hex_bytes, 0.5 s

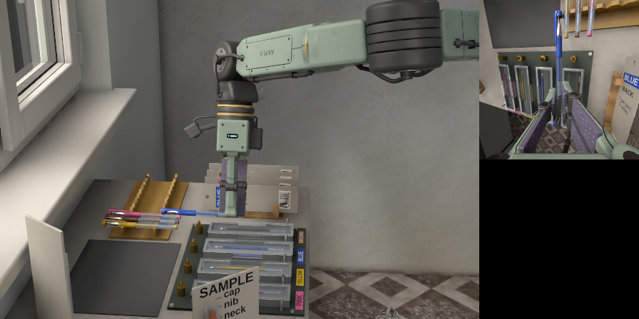R -14 574 1145, -4 93 -35, 8 36 93, 7. Base. Camera 633, 0 39 92, 100 0 0

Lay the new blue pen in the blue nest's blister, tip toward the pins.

4785F18CB44D7F4810F4E800800800
